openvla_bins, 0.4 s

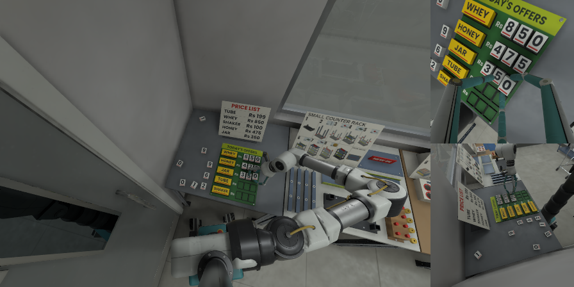R 231 193 1133, -31 37 88, 92 34 18, 44, tips 0 -28 200, 25 14 199, -25 14 199. Base. Camera 1154, -1 -46 -89

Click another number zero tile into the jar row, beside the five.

128 128 129 128 128 128 42 128 128 128 127 129 129 128 128 128 128 128 128
